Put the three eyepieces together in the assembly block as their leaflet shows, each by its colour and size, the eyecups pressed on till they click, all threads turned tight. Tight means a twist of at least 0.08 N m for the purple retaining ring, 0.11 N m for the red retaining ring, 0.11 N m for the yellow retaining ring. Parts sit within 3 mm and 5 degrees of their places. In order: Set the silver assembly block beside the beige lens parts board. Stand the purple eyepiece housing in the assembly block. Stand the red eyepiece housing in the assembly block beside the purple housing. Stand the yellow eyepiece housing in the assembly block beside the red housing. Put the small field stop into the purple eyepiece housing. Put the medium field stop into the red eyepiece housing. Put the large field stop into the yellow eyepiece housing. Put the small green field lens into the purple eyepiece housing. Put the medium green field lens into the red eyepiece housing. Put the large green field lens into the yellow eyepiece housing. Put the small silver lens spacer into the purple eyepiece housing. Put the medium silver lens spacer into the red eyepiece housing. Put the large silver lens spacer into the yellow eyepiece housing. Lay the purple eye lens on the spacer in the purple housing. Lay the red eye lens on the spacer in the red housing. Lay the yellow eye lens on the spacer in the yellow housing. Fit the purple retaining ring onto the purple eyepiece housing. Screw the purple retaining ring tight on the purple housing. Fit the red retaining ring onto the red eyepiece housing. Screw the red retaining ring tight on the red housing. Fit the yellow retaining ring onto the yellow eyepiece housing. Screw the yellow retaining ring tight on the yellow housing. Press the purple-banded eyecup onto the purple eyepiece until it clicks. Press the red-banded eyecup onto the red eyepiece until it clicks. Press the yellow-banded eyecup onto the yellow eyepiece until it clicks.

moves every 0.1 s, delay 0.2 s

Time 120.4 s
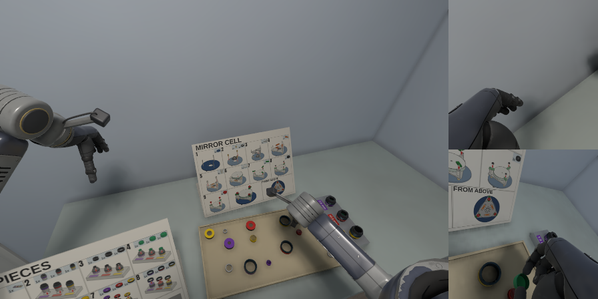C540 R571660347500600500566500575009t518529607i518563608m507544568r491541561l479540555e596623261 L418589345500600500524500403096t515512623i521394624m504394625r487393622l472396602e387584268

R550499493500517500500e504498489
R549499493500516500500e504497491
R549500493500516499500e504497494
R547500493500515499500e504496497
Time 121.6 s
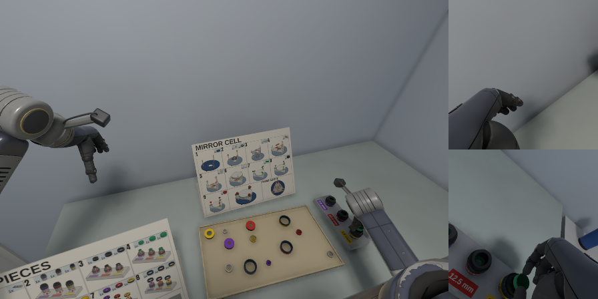C540 R620662341500600500596500529009t518529607i518563608m507544568r491541561l479540555e600620254 L418589345500600500524500403096t515512623i521394624m504394625r487393622l472396602e387584268

hold
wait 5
R499501499
R499502499
R499503499
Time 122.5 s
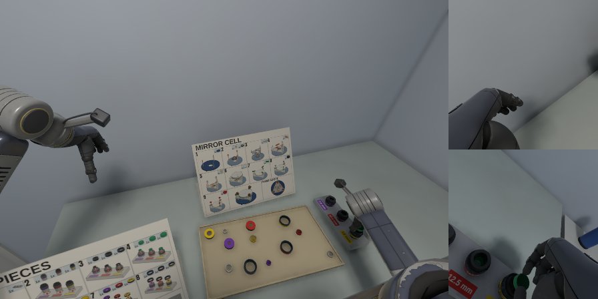C540 R619663341500600500596500528009t518529607i518563608m507544568r491541561l479540555e600620254 L418589345500600500524500403096t515512623i521394624m504394625r487393622l472396602e387584268

R499504499
R500503499
R500502499
R500501499
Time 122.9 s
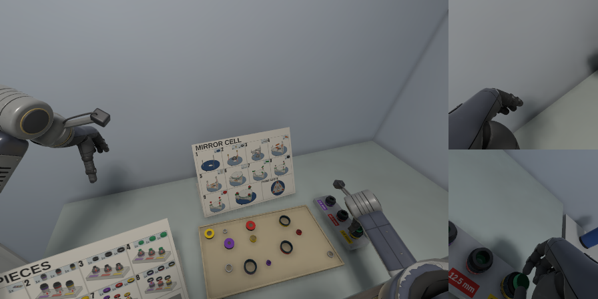C540 R619665341500600500596500528009t518529606i518563608m507544568r491541561l479540555e599620254 L418589345500600500524500403096t515512623i521394624m504394625r487393622l472396602e387584268

hold
hold
Rt499500500i500498499
Rt499500500i500499500
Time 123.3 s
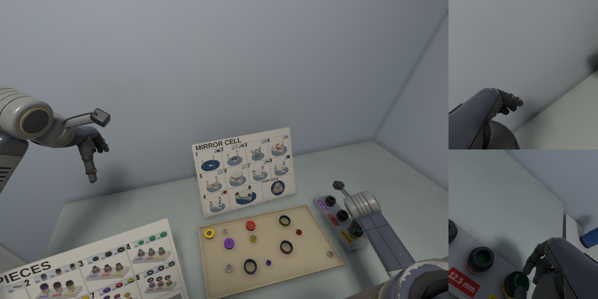C540 R619665341500600500596500528009t518529606i518563608m507544568r491541561l479540555e599620254 L418589345500600500524500403096t515512623i521394624m504394625r487393622l472396602e387584268

Rt500499500i500501500
Rt500497500i499503500
Rt500495500i499505500
Rt500496500i499506500m500500503r500500502l500500502
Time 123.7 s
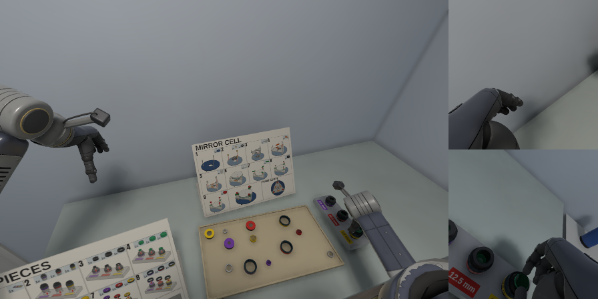C540 R619665341500600500596500528011t517528606i518564608m507544568r491541561l479540555e599620254 L418589345500600500524500403096t515512623i521394624m504394625r487393622l472396602e387584268

Rt500498500m500500504
Ri500502499m500500505
Rr499500502l500500502
hold
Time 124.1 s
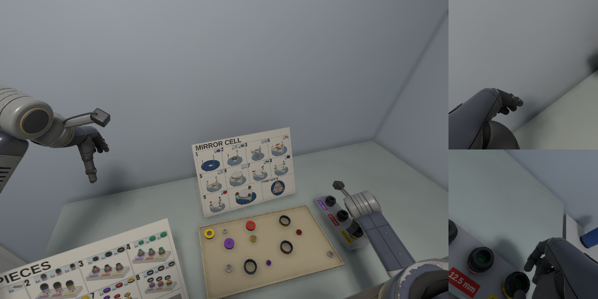C540 R619665341500600500596500528017t517524606i517569608m507543572r491541563l479540556e599620254 L418589345500600500524500403096t515512623i521394624m504394625r487393622l472396602e387584268

Rm499500501r500500502l500500502
Rr500500502
hold
R498495499t500502499i500498499l500499501
R495486500501499500500t501511496i502490496m500500498r500500499l501499499
R486480503501496500500t500503499i500497499m501500500r500499500l501499500
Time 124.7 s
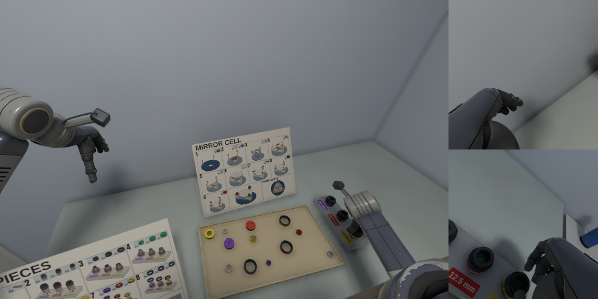C540 R619665341500600500596500528017t517524606i517569607m506543574r490541566l478540559e599620254 L418589345500600500524500403096t515512623i521394624m504394625r487393622l472396602e387584268

R472481508500491500500t501512496i502489496m501500498r500500498l501500499e504496509
R460487511499487500500t500498501i500500501m500500501r500500501l500500501e502497512
R453494513500486500500t500506498i501493498m500500499r500501499l500501499e499500514
R451498514500485500500t499493503i498507503m500500502r500500502l500500501e497501515
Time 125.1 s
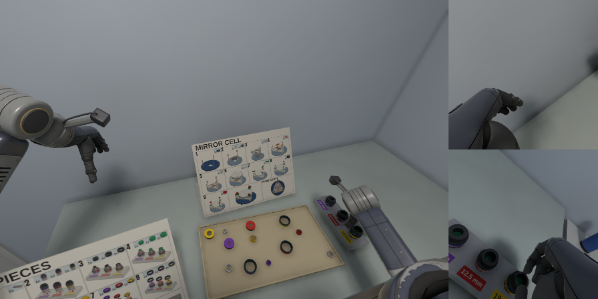C540 R610658344500600500593500537004t518533604i518561604m507543572r490540565l479539558e600619257 L418589345500600500524500403096t515512623i521394624m504394625r487393622l472396602e387584268

R451499514500485500500i499506503r500500501e496501517
R452499513500485500500e495501519
R452500513500485500500e495501520
R451499512500486501500e494500522
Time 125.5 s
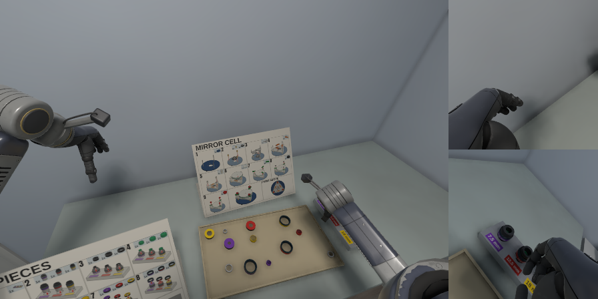C540 R589657350500600500582500557010t517529606i518565607m507543574r490540566l479539559e599620264 L418589345500600500524500403096t515512623i521394624m504394625r487393622l472396602e387584268

R451499510500487501500e492500523
R451499507501488500500e490501523
R450500503501490500500e487502523
R450500499500492500500e484502523
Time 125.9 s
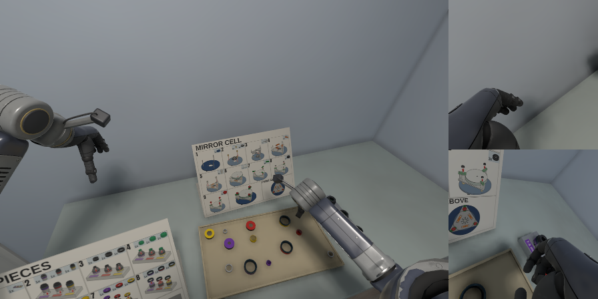C540 R567657355500600500568500573012t517527606i518566608m507543574r490540566l479539559e595620274 L418589345500600500524500403096t515512623i521394624m504394625r487393622l472396602e387584268

R450499495500495500500e481503523
R451499492500497501500e479504523
R451500491500497501500e476504522
R451500490e473502522
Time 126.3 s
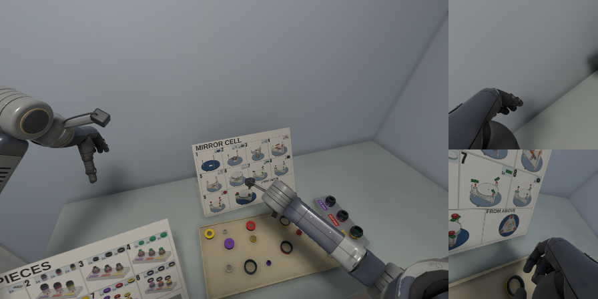C540 R545657354500600500560500580012t517527606i518566608m507543574r490540566l479539559e587621284 L418589345500600500524500403096t515512623i521394624m504394625r487393622l472396602e387584268

R451499489500498500500e471501523
R451500488e470500522
R452503489500499500500e468500521
R455508490500498500500e469500516
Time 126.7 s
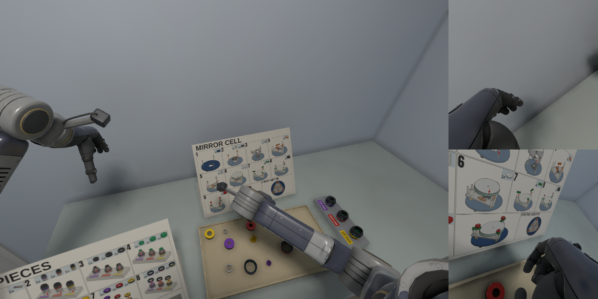C540 R523657350500600500557500582012t517527606i518566608m507543574r490540566l479539559e574622294 L418589345500600500524500403096t515512623i521394624m504394625r487393622l472396602e387584268

R462516491e473501509
R472522493501499501500e480503503
R484526495e489505498
R494524497
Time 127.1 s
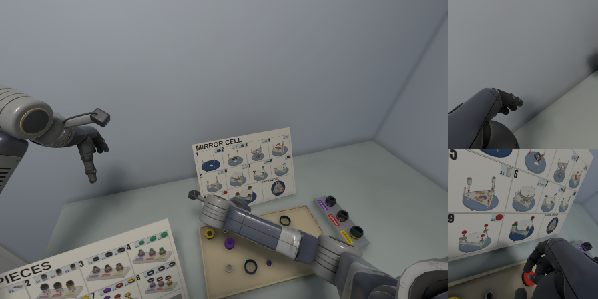C540 R505662346500600500556500583012t517527606i518566608m507543574r490540566l479539559e563623298 L418589345500600500524500403096t515512623i521394624m504394625r487393622l472396602e388584267

R499519499
R501512500
R501505499
hold
